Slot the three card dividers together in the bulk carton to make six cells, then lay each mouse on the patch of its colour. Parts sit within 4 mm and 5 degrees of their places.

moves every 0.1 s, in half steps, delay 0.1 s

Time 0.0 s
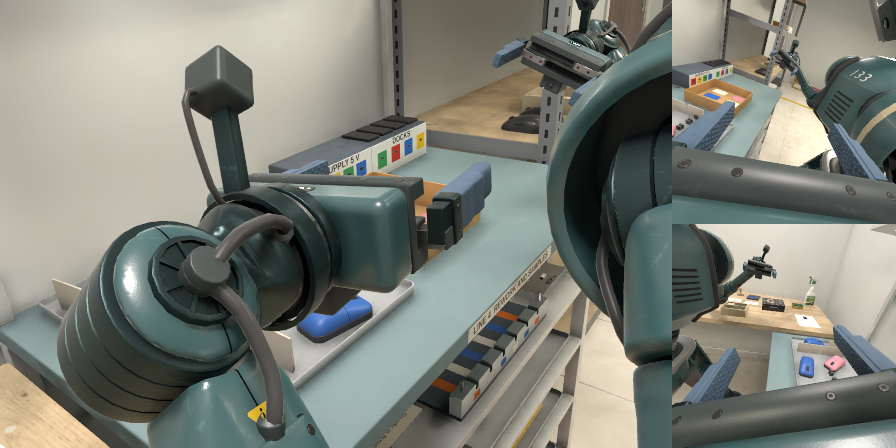C525 R565537448435507425428462559110e645582452 L507532343549507587587491451110e523577259

hold
R500494500 L500494500
R500482500e500482500 L500480500e500482500
R500468500e500466497 L500468500e503466500
R500464500e500460497 L500464500e504460502
R500474500e502472499 L500474500e503472500
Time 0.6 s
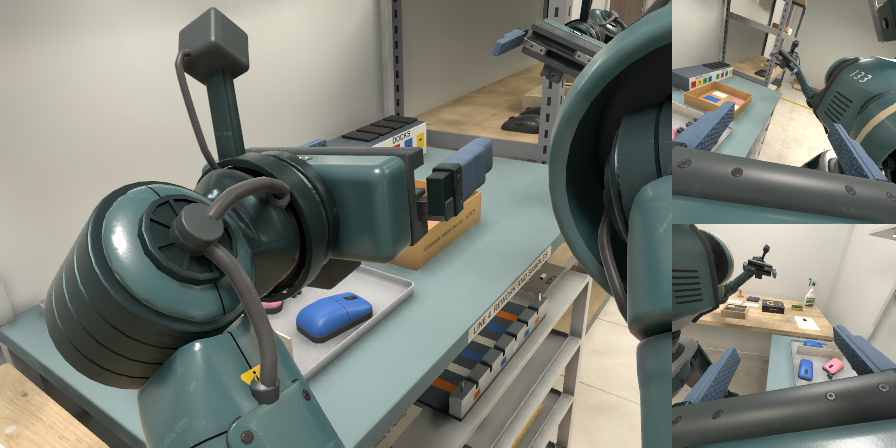C525 R565532448435507425428462559110e645578453 L507527343549507587587492452110e523573259

hold
hold
hold
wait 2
L498500501
L495502504497500497500
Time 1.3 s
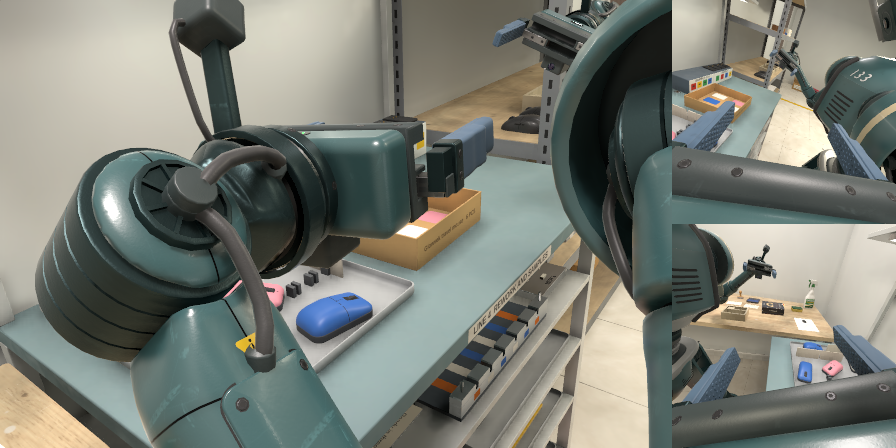C525 R565530448435507425428462559110e645574452 L507524343549507587587491452110e523570259

L492506509493502492500e487502506
L487512516490502488500e478504514
L483516523485504486500e469504519
L478520529480504483500e462500520
L476524536475502480500e456498525
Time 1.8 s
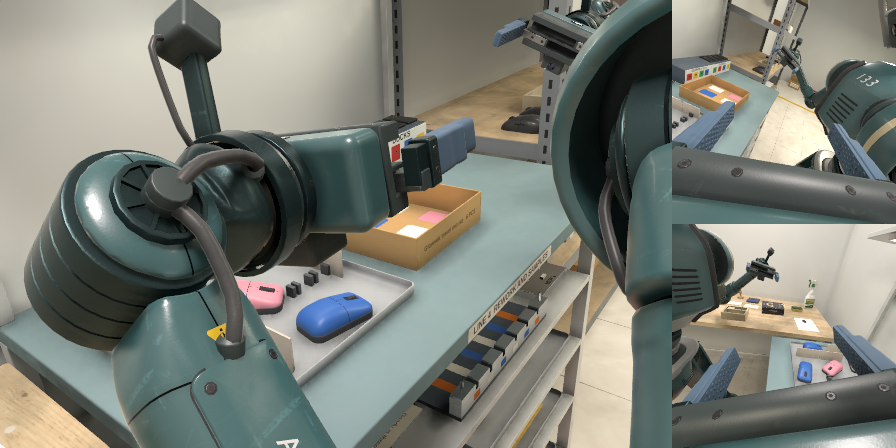C525 R565530448435507425428462559110e645574452 L505527346551509585585481451110e519570262

L474530541469502476500e451496526
L472534545464500476500e447490527
L468538549458498475500e444484530
L466544550454496477500e444480530
L466548550451492479500e445474528
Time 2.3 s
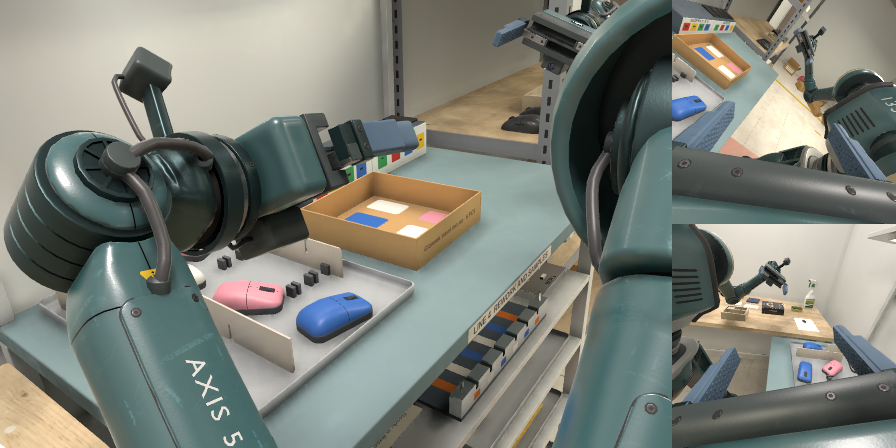C525 R565530448435507425428462559110e645574452 L498535357556522580577451460110e506568269

L465552546449488480500e447470527
L463554540446484483500e450468524
L459556532446482486500e454464521
L456554525448478489500e460462518
L455552518451474492500e466462513
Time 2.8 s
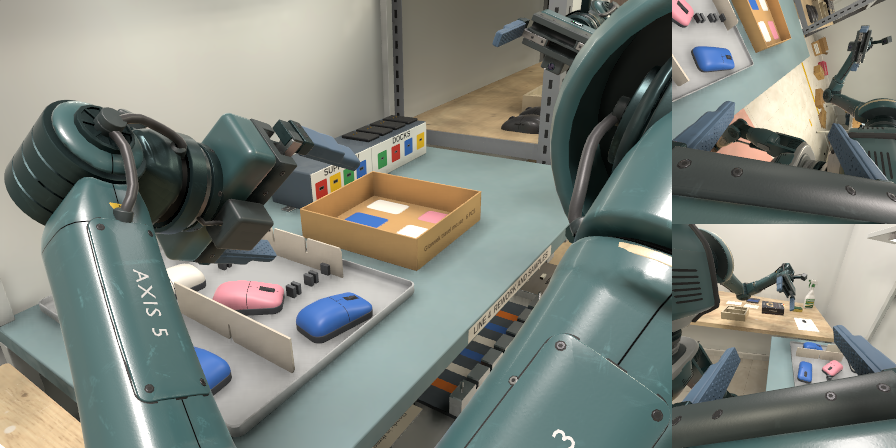C525 R565529448435507425428462559110e645574452 L487550369554550567567426501110e490558277

L455550509452474493500e469464510
L457544502458474497500e475466508
L459538498463476497500e481470506
L464530494470478499500e485474505
L471524493476482500500e489478502
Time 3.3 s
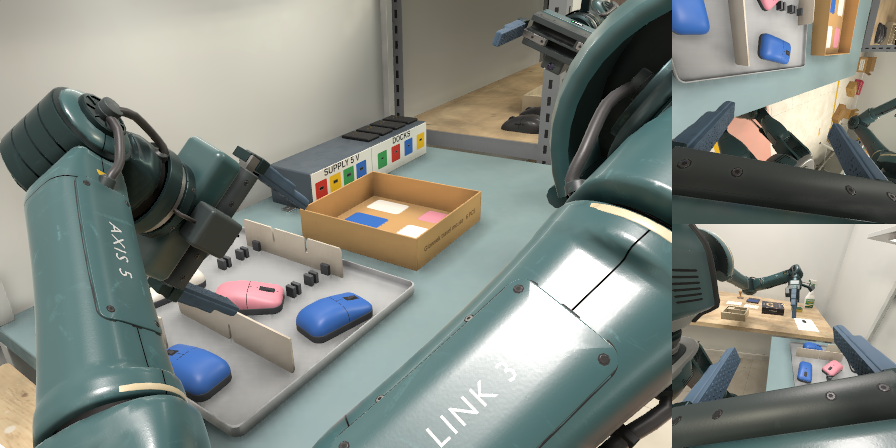C525 R565529448435507425428462559110e645574452 L477561371545570555559431541110e485551279

L479516494483486502500
L486510496490492501500
hold
hold
hold
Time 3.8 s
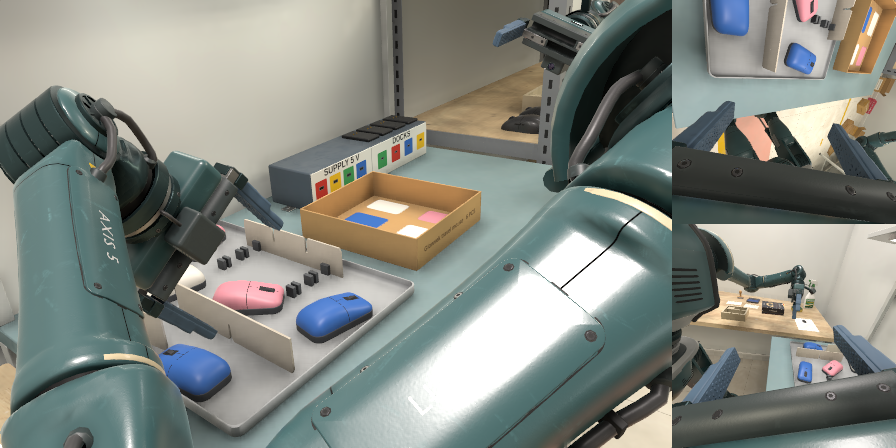C525 R565530448435507425428462559110e645574452 L472565369539578549554437556110e483548279

B500500498
B500501491
B501501481
B502502469
B503502459
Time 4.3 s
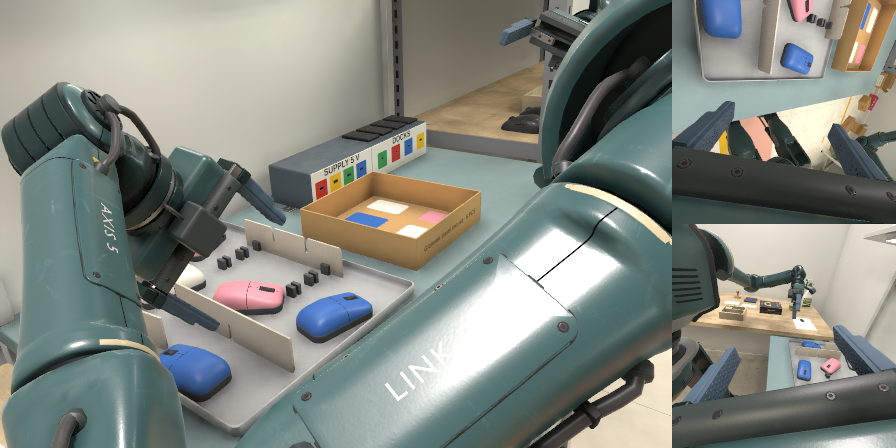C525 R568529448432507427431462561110e648574451 L473565373541578548556437554110e481548282

B503503449
B503503441
B503504433
B504504427
B504505423
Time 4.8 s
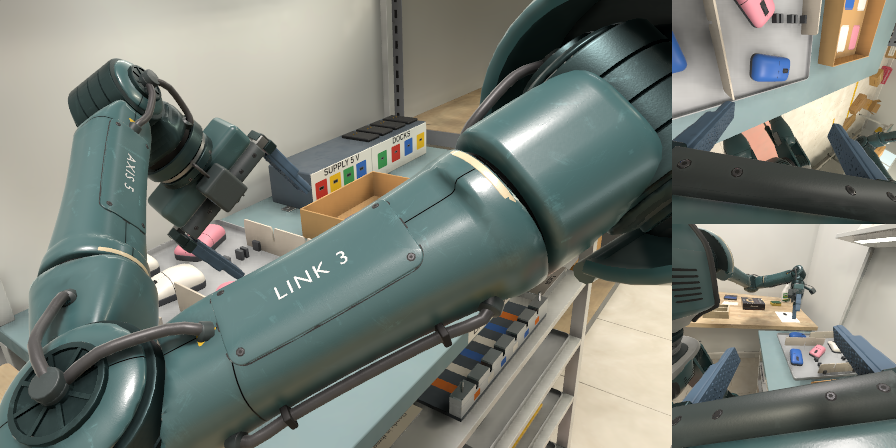C525 R587530451418507443445462574110e663574438 L478565398550578538566437541110e467548305

B504505420
B504505418
B505505418
B505505419
B505504422
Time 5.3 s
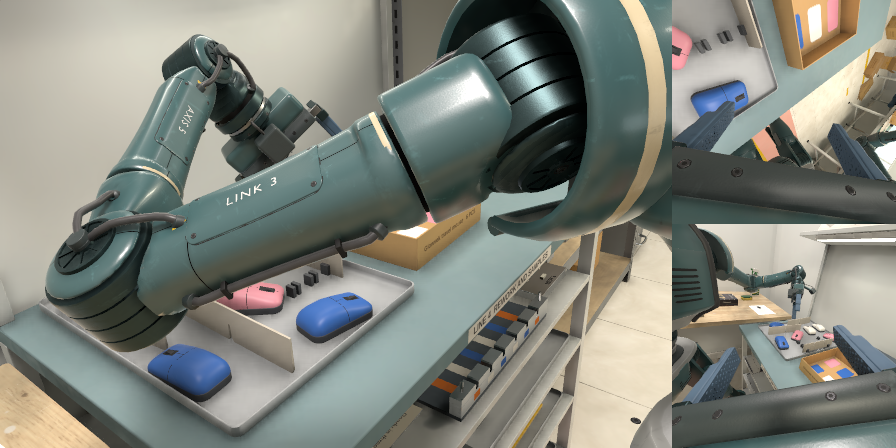C525 R613530448405507469469462587110e682574414 L493565429559578522575437520110e456548342

B504504427
B503504433
B503503440
B503503449
L500500500 B503502458
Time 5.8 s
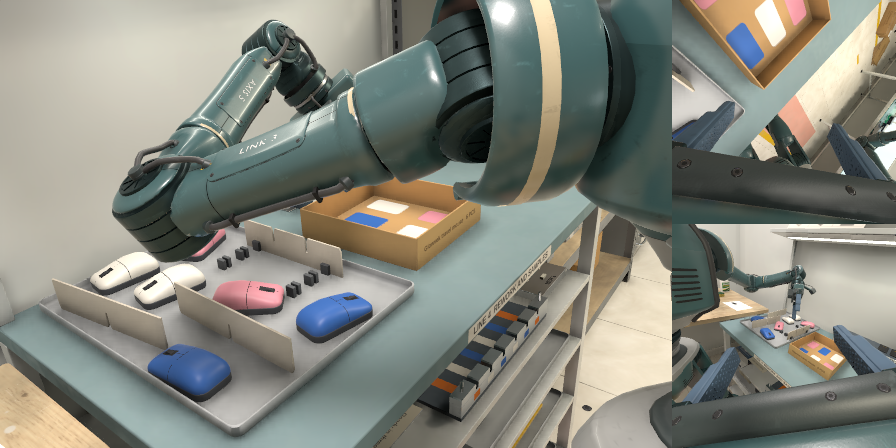C525 R634530439400507495493462592110e693574384 L513565452563578506578437499110e456548382

B502502468
B501501479
B500501491
hold
hold
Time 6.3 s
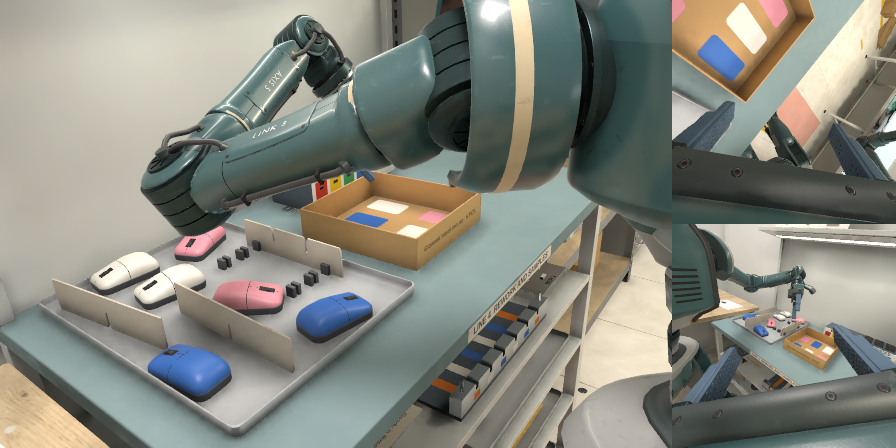C525 R639530436400507502499462593110e694574377 L520565457563578502578437494110e457548391

hold
hold
L477502504501494507460
L451502508502488517460
L434504512500476531460
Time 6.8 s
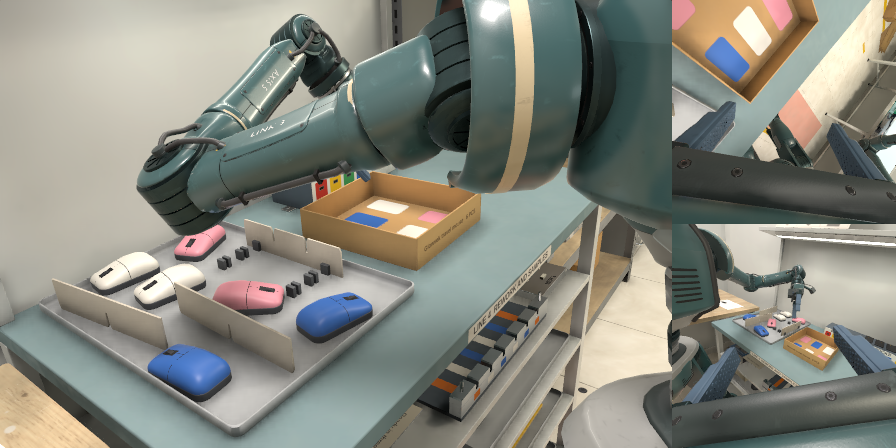C525 R639530436400507502499462593110e694574378 L516565457560580504580440496103e457547391

L429504513501466541460
L425504514501460544460
L421504512502456543460
L417506513498452538460
L413506512496450532465
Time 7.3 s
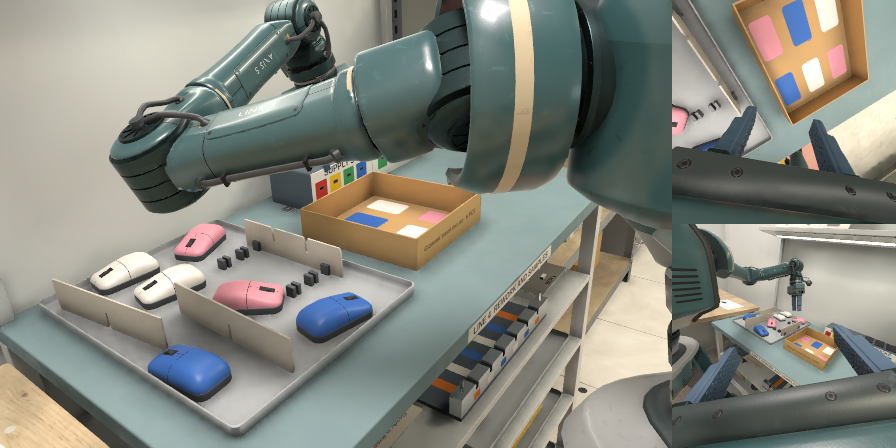C525 R639530436400507502499462593110e694574378 L497567461524595518593472525058e453539387

L410512511490448525500
L410520509486446517500
L419538506479446510500
L434552503476450502500
L460560503479464500500
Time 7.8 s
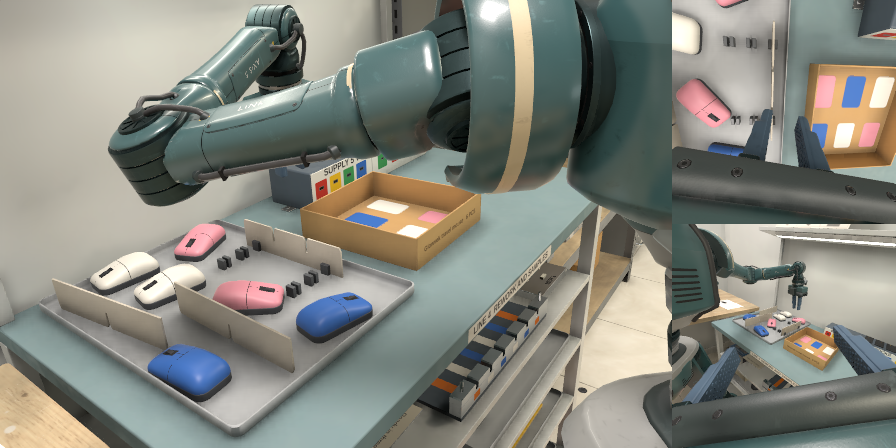C525 R639530436400507502499462593110e694574378 L475573463500600510574494567028e453538388

L480558501485478497500
L493538498492490499500
hold
hold
hold
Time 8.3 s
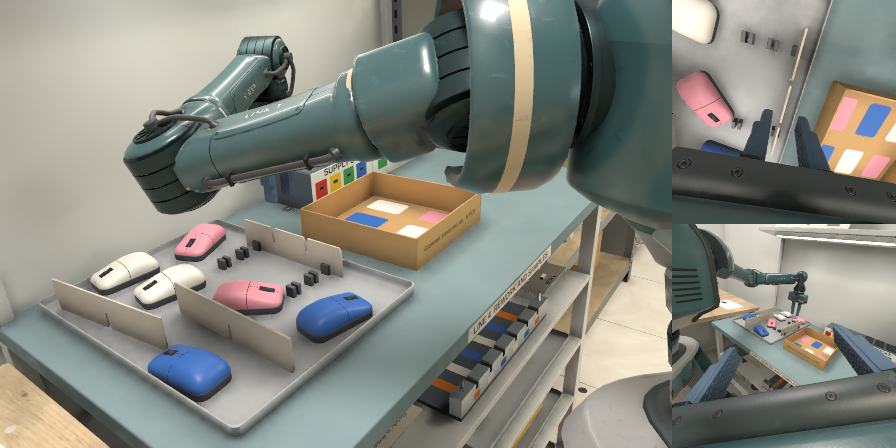C525 R639530436400507502499462593110e694574378 L471582463500600500563500578028e455541391

L503514500
L508532501
L508550501499502498500
L506562500499504498494
L503562500
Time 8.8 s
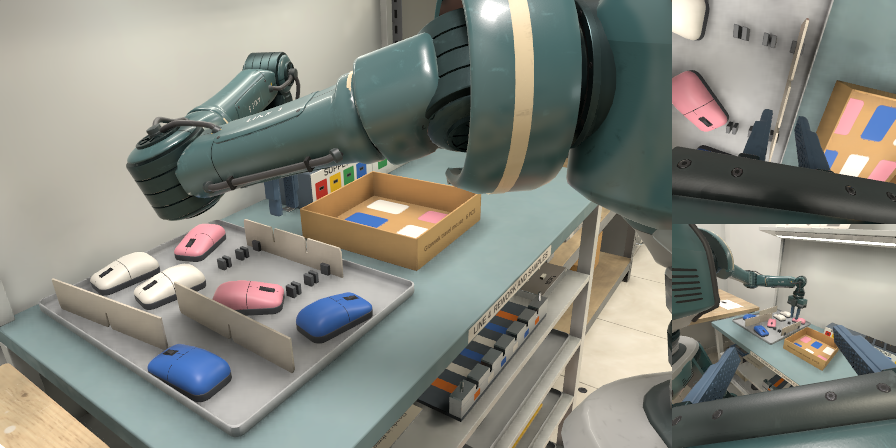C525 R639530436400507502499462593110e694574378 L472592463500600499564500577027e455544390

L503554500
L501542502500500500494
L501534502
L500524500500500500496
L499514498
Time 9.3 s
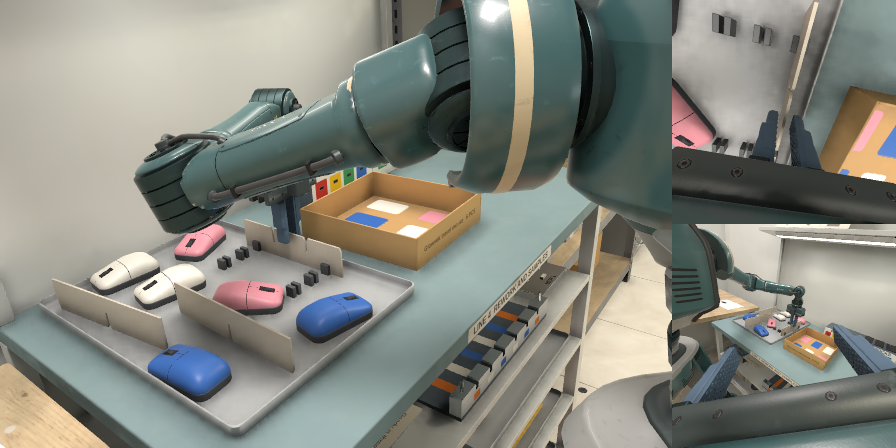C525 R639530436400507502499462593110e694574378 L473602463501600499564500577012e456547390

L499506498
hold
hold
L498500501500500500496
hold
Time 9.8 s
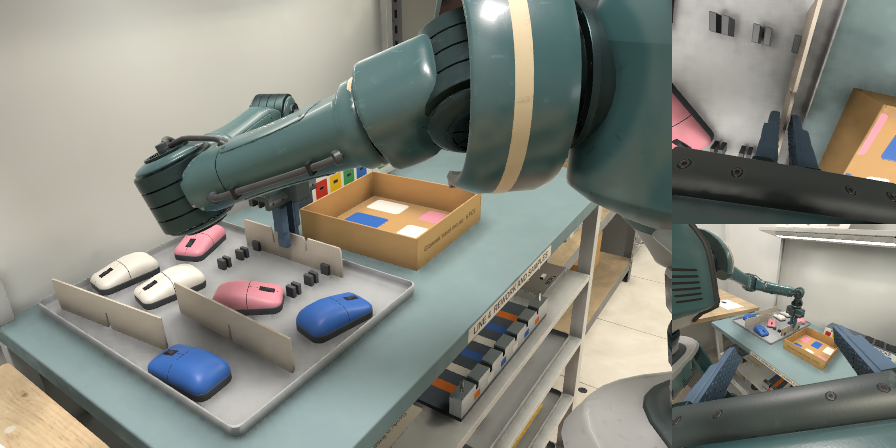C525 R639530436400507502499462593110e694574378 L472603462500600499564500577008e456547389

L501500502500500500497
hold
hold
hold
hold
L500500500500500500504
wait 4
L500488500
L500470500
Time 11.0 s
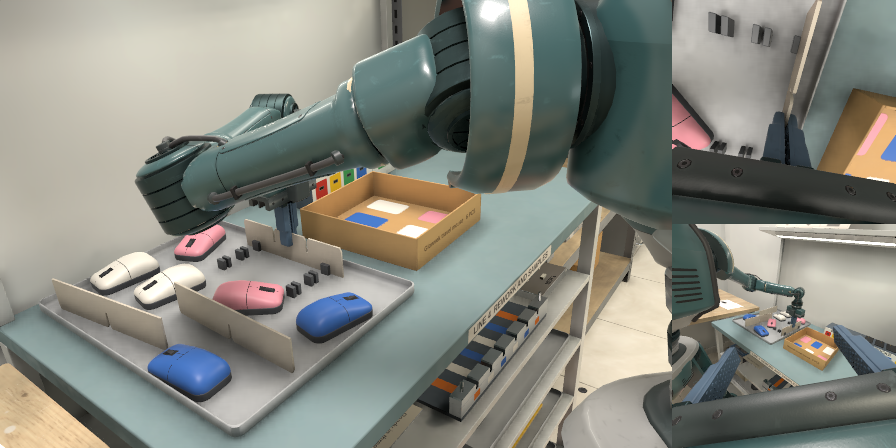C525 R639530436400507502499462593110e694574378 L472603463500600499564501577002e456547390

L500438500
L503414500
L516410507500510500500
L531424515500520500500
L542452525500530500500
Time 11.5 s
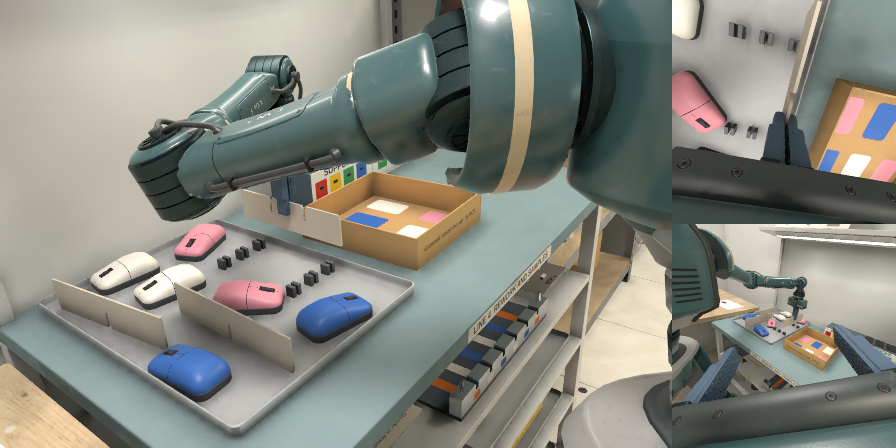C525 R639530436400507502499462593110e694574378 L473587463500600499566500575002e456543392

L543476526500536500500
L543492526500540500500e516494537
L543496529501540502500
L543498529501540502500
L545500528500540500500e519492534
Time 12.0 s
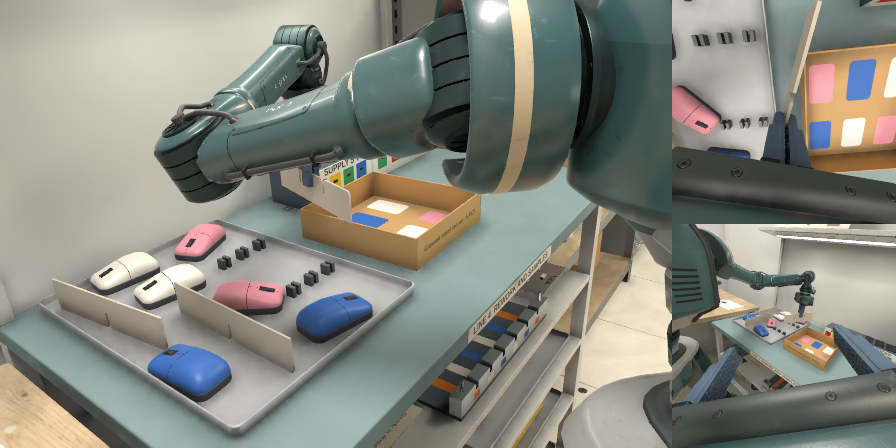C525 R639530436400507502499462593110e694574378 L486580471500600500588500547002e461543404

L543500526500540500500e519490534
L545500528501540502500e521494534
L545500528501540502500
L545500528500540500500
L543500526500538500500
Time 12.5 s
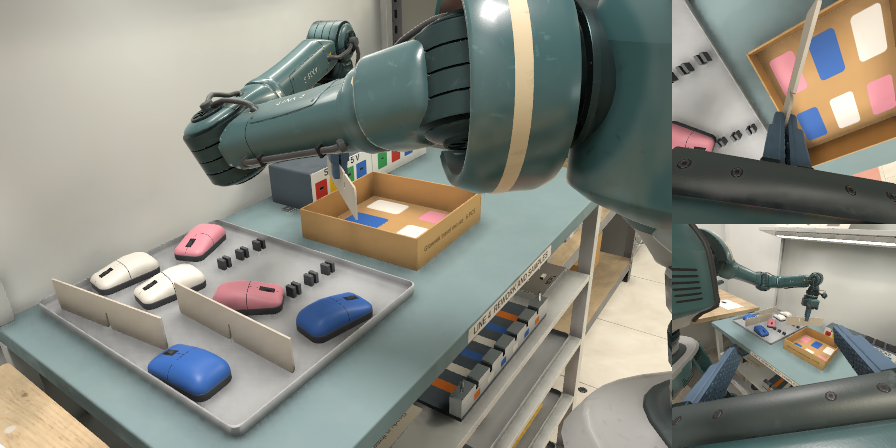C525 R639530436400507502499462593110e694574378 L496580477499600500599501516002e466541411

L545500528501538502500
L545500528501540502500
L545502528500540500500
L543506529500540500500
L543510529500538500500
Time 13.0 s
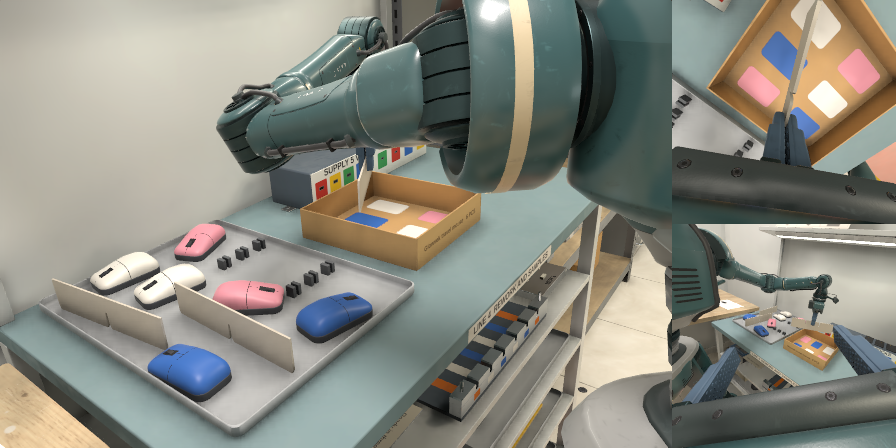C525 R639530436400507502499462593110e694574378 L508580484499600500598501480002e474541420

L539522524501530502500
L533530520501518502500
L519522513500508500500
hold
L500500500
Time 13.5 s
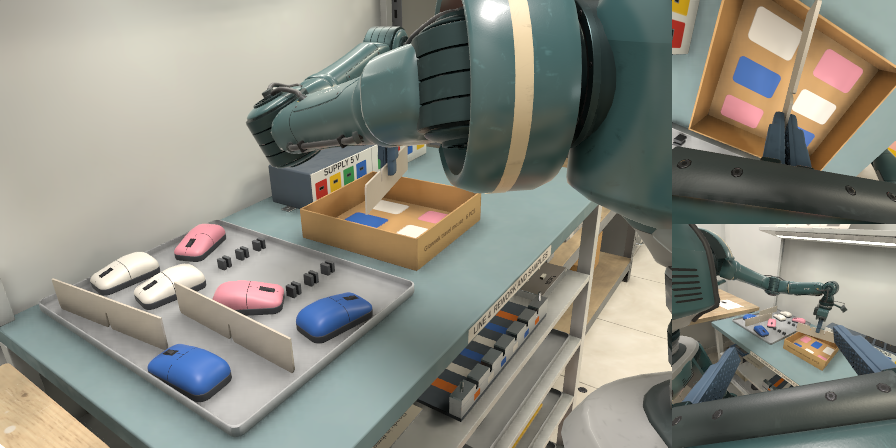C525 R639530436400507502499462593110e694574378 L517585490499600500591501458002e481542426

hold
L500502500
L502512499499504498500
L503524497496506498500
L503530497
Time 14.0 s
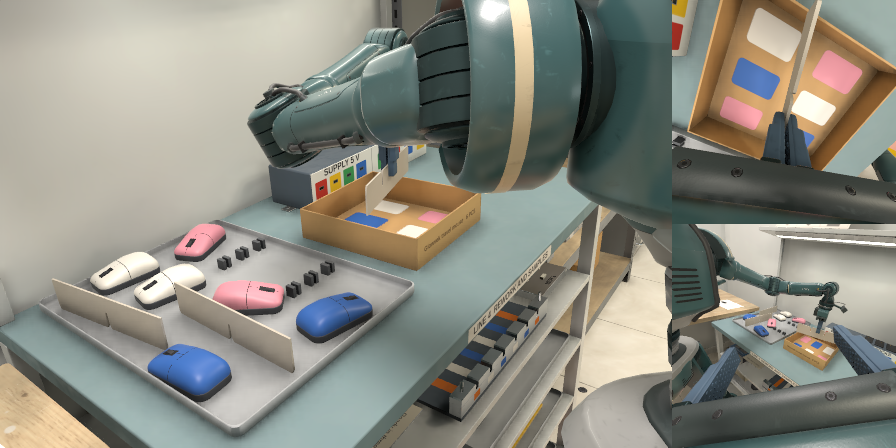C525 R639530436400507502499462593110e694574378 L517586490500600500590500457002e481543425

L502526499
L502522499500506500500
L502518499500514500500
L502516499500522500500
L501514502500526500500
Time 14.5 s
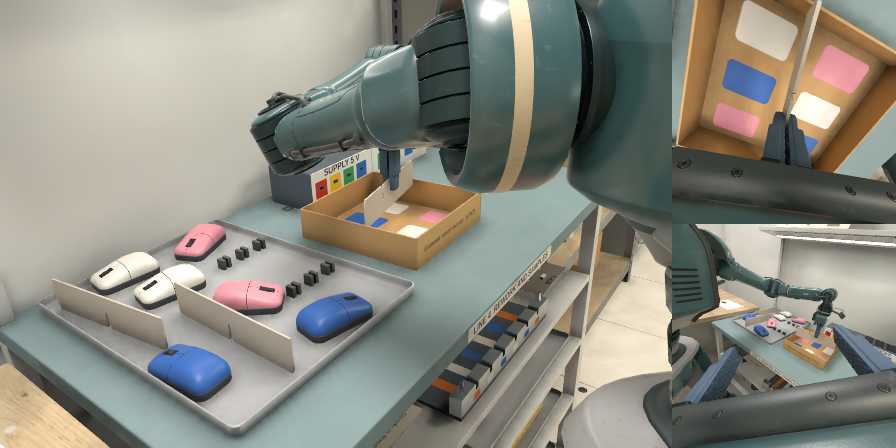C525 R639530436400507502499462593110e694574378 L518593489500600498586499450002e482545425

L500516500500524500500
L500520500500518500500
L500528500500510500500
L500534500
L500532500
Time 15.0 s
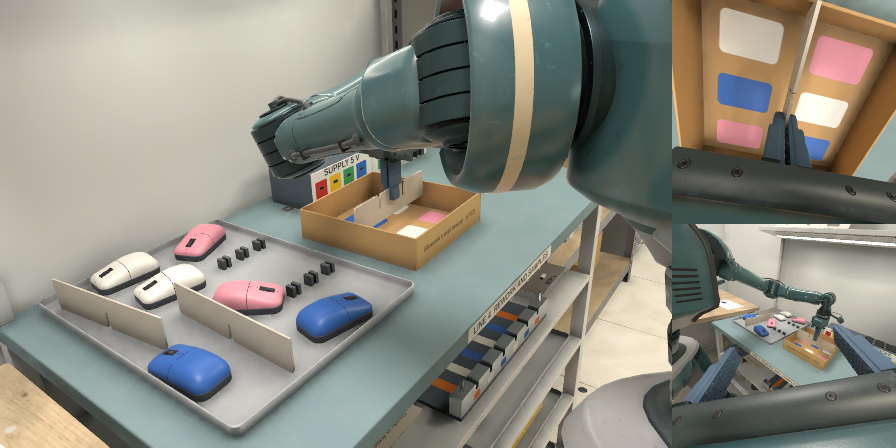C525 R639530436400507502499462593110e694574378 L518598489500600498577499437002e482546425

L500528500
L500520500
L500514500
L500510500
hold
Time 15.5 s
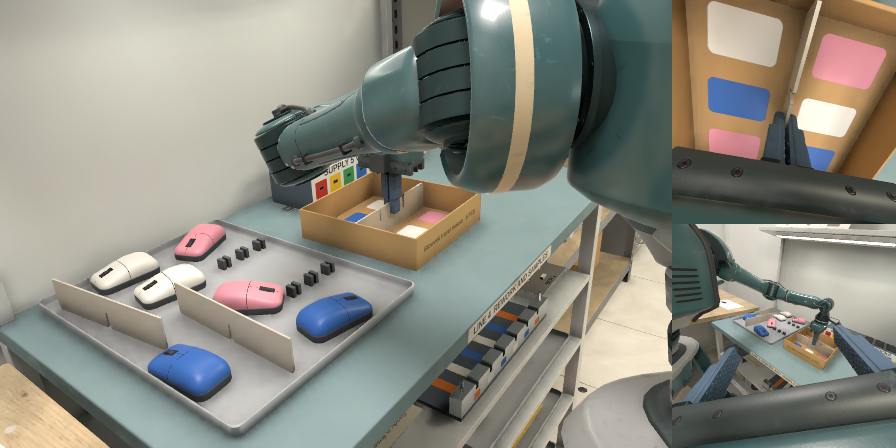C525 R639529436400507502499462593110e694574378 L518604489500600498577499437002e483548424

hold
L500510500500500500518
hold
hold
hold
hold
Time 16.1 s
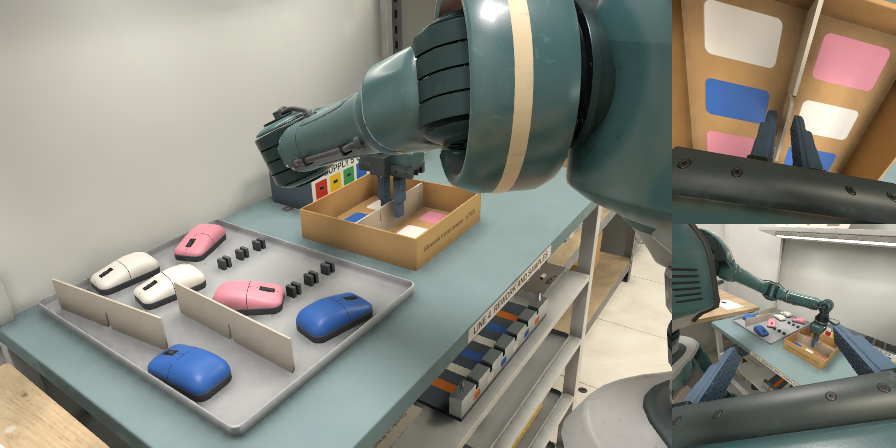C525 R639530436400507502499462593110e694574378 L518605489500600498577499437020e483549424

hold
L500492500
L500476500
L500458500
L500442500
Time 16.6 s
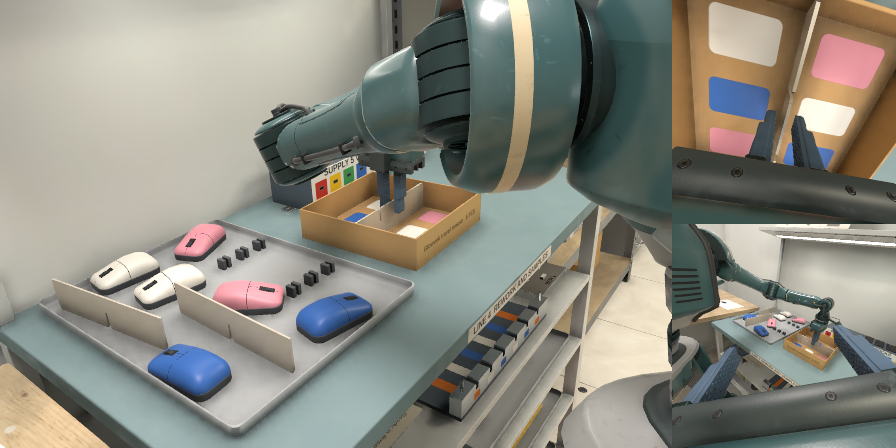C525 R639530436400507502499462593110e694574378 L518602489500600498577499437020e483548424

L500442500
L500450500
L500468497
hold
hold
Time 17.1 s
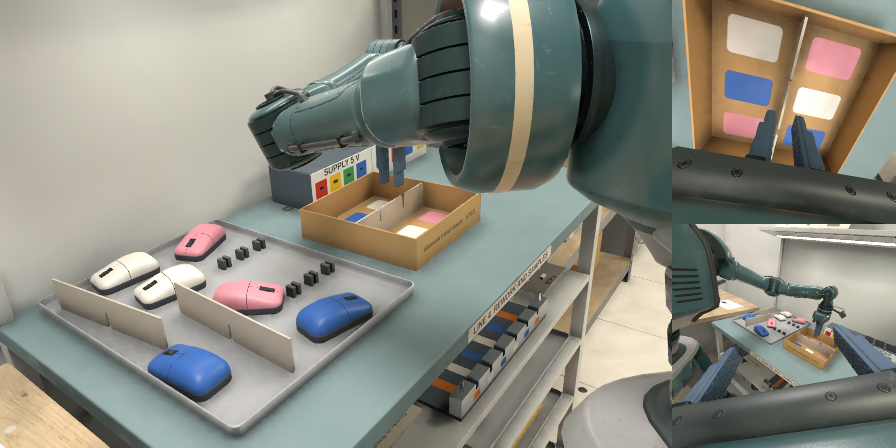C525 R639530436400507502499462593110e694574378 L518590489500600499577499437020e481543425

hold
hold
L487488488500502500508
L469476474504508502500
L447476456510520505500
L432488442512532508500
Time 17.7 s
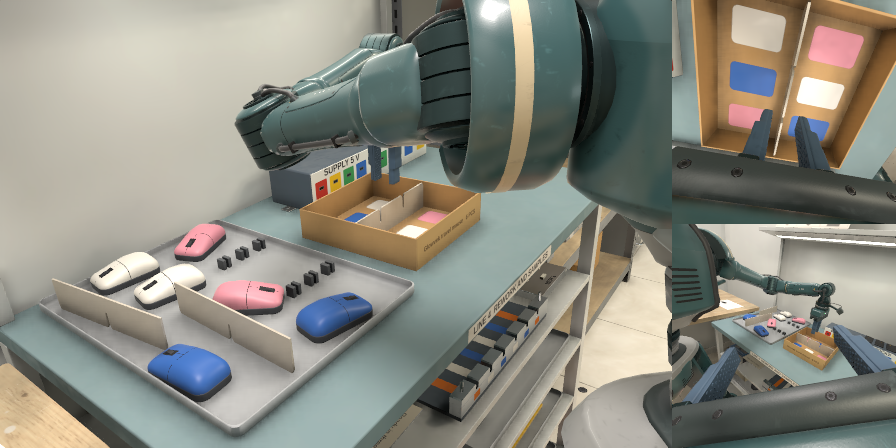C525 R639530436400507502499462593110e694574378 L514587486499600501575501434028e478542423

L424496436513542510500
L425500437512548508500
L425500437509550508500
L426500435505550509500
L426502432500550506500
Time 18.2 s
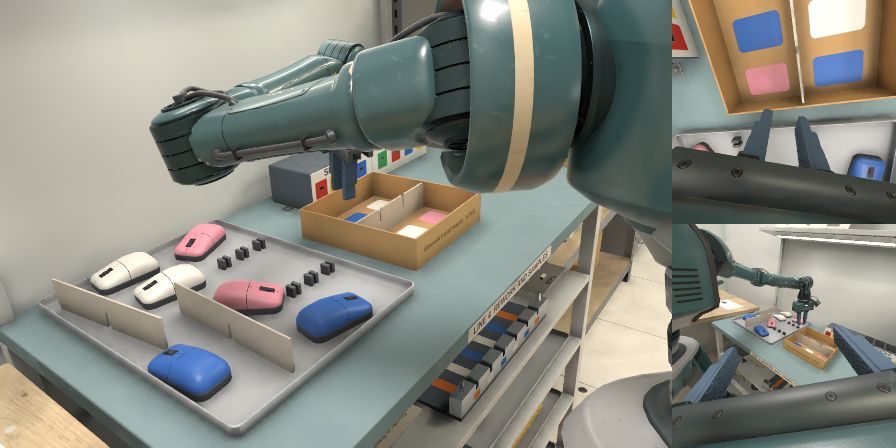C525 R639530436400507502499462593110e694574378 L494585469494599513542515410028e458538401

L427502433497550503500
L427502433494552500500
L429500432493552498500
L429500432489550496500
L430500431485550492500
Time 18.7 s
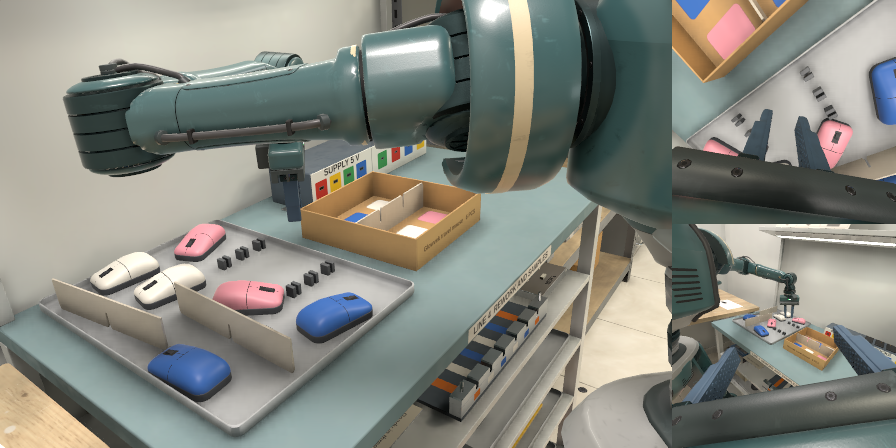C525 R639530436400507502499462593110e694574378 L475585452500599511497511401028e448526377

L431502432484550487500
L434502433483550483500
L437500433482548482500
L437500433480548477500
L436502431482544476500
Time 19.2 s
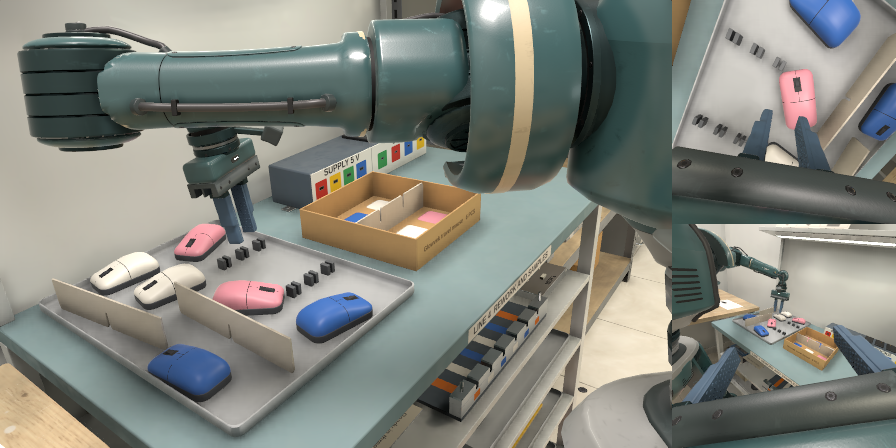C525 R639530436400507502499462593110e694574378 L458585434515599493456501410028e447517364

L436506431482538476500
L446514443487526485500
L460522463493514492500
L477516480
hold
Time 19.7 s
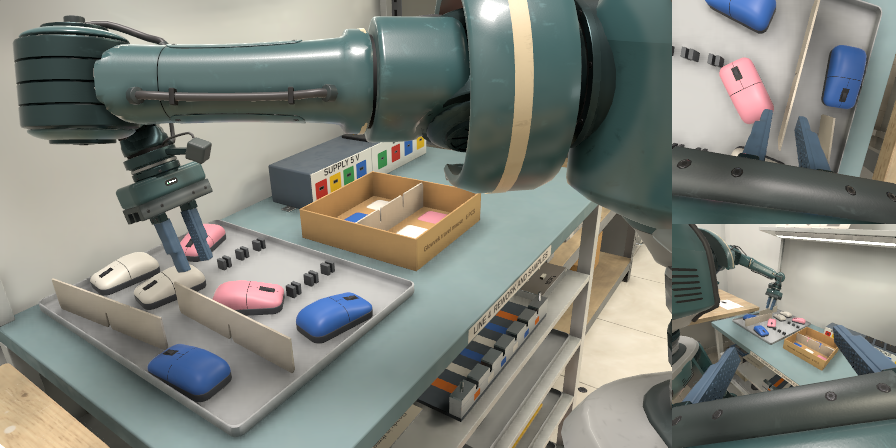C525 R639530436400507502499462593110e694574378 L444588420527594477436500423028e448515362

L500500500500500500500
hold
L504502499
L515508487500502500500
L526516472499504498500
L531532466499504498500
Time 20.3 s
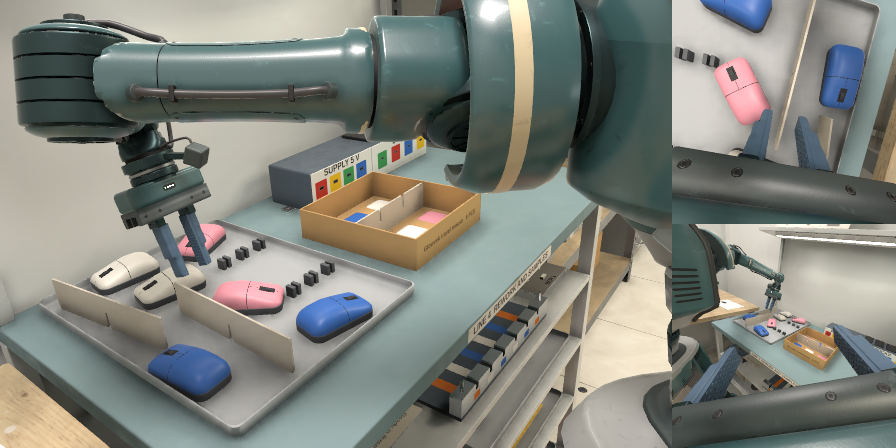C525 R639530436400507502499462593110e694574378 L445589418527593477435500424028e448514361

L529548470499504498494
L517554483
L506548495
L500534500500500500494
L500522500
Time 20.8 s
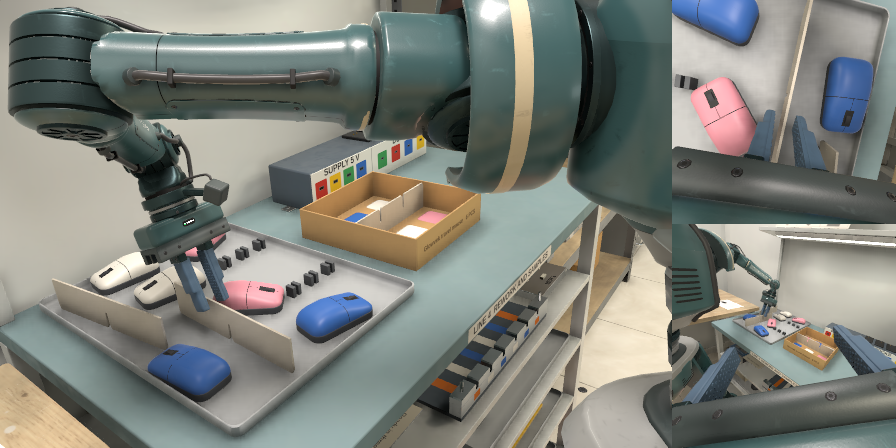C525 R639530436400507502499462593110e694574378 L451600413527593476433500426022e448513360

L500510500500500500496
hold
hold
L500500500500500500496
hold
